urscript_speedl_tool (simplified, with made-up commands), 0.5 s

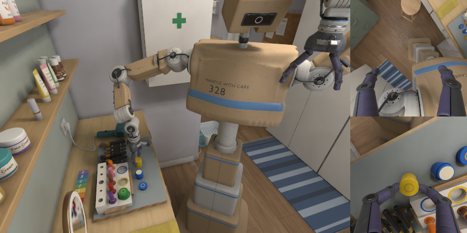R -213 771 758, 0 100 0, -17 0 -99, 35, tips 0 -25 145, 0 26 146. L 418 233 558, 0 100 0, -93 0 38, 126, tips 0 75 146, 0 -74 147. Base. Camera 1620, 0 54 84, 100 1 0

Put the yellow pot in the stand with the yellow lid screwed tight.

right: speedl(in_tool([0.001, -0.001, 0.002, 0.00, 0.00, 1.73]), a=5)
right: rq_move(214)
right: set_thumb([0.000, 0.000, 0.000])
right: set_index([0.000, 0.000, 0.000])
left: speedl(in_tool([0.000, 0.001, 0.000, 0.00, 0.00, 0.00]), a=5)
left: rq_move(0)
left: set_thumb([0.000, 0.000, 0.000])
left: set_index([0.000, 0.000, 0.000])
set_base([0.000, 0.000, 0.000])
